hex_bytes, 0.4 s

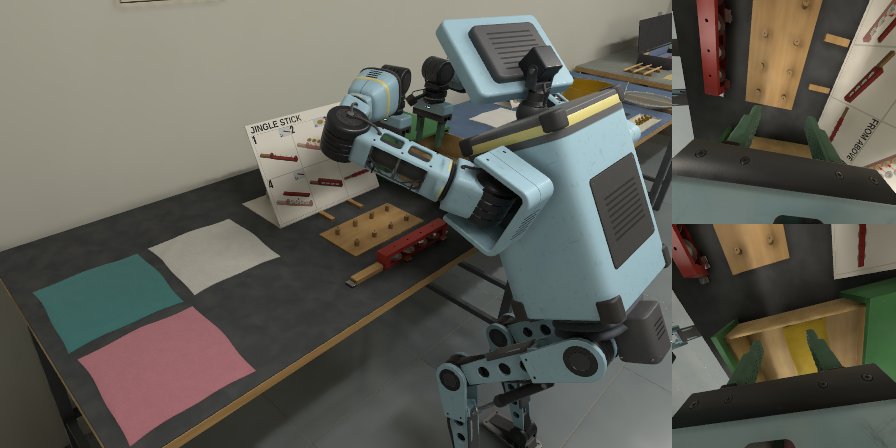R 299 548 1445, -1 100 0, -68 0 74, 60. L 162 544 1317, 0 100 1, -68 -1 73, 60. Base. Camera 749, 2 51 86, 100 -3 0

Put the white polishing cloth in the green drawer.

80080080080080080073980080080080080080073584FB767FA
